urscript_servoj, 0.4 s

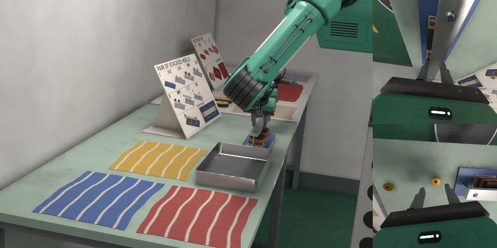R joints 69 48 -125 119 -135 57 -109, 348 -232 68, 1 0 -100, -33 94 0, 52. L joints 32 32 -86 115 -146 54 -1, 325 -27 86, 6 -53 -85, 99 10 0, 30. Torso joints 842. Base. Camera -164 1933 614, 36 -90 -26, -92 -38 6
servoj([1.1985, 0.8345, -2.1872, 2.0812, -2.3574, 0.9933, -1.9037]) # right
rq_move(135) # right
servoj([0.5574, 0.5644, -1.5054, 2.0084, -2.5467, 0.9342, -0.0150]) # left
rq_move(187) # left
set_torso([0.842])
set_base([0.000, 0.000, 0.0000])

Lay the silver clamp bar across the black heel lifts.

servoj([0.5457, 0.5598, -1.5096, 1.9783, -2.5535, 0.9089, -0.0275]) # left
rq_move(227) # left
